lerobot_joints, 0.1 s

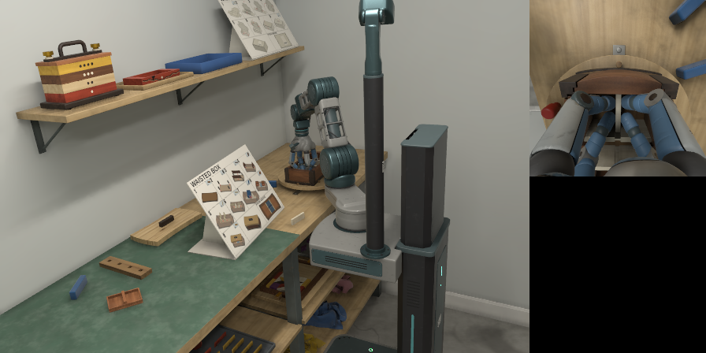R joints 49 -6 18 105 0 57 2, 442 -378 79, 0 1 -100, 71 -71 -1, 18, tips 0 -17 157, 20 0 157, 0 20 156, -18 0 157. Torso joints 578. Base. Camera -485 1410 817, 50 -79 -35, -86 -51 -9
{"j1.pos": 48.8, "j2.pos": -5.8, "j3.pos": 18.0, "j4.pos": 105.3, "j5.pos": -0.4, "j6.pos": 57.2, "j7.pos": 2.3, "grip.pos": 11, "thumb_x.pos": 0.0, "thumb_y.pos": -17.3, "thumb_z.pos": 157.5, "index_x.pos": 20.2, "index_y.pos": 0.0, "index_z.pos": 156.8, "middle_x.pos": 0.0, "middle_y.pos": 20.0, "middle_z.pos": 156.5, "ring_x.pos": -17.8, "ring_y.pos": 0.0, "ring_z.pos": 156.9, "t1.pos": 578.2, "forward.pos": 0.0, "left.pos": 0.0, "turn_left.pos": 0.0}

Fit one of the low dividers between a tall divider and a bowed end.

{"j1.pos": 48.8, "j2.pos": -5.8, "j3.pos": 18.0, "j4.pos": 105.3, "j5.pos": -0.3, "j6.pos": 57.2, "j7.pos": 2.3, "grip.pos": 18, "thumb_x.pos": 0.0, "thumb_y.pos": -22.8, "thumb_z.pos": 157.1, "index_x.pos": 26.2, "index_y.pos": 0.0, "index_z.pos": 157.3, "middle_x.pos": 0.0, "middle_y.pos": 24.7, "middle_z.pos": 156.9, "ring_x.pos": -22.5, "ring_y.pos": 0.0, "ring_z.pos": 156.8, "t1.pos": 578.2, "forward.pos": 0.0, "left.pos": 0.0, "turn_left.pos": 0.0}
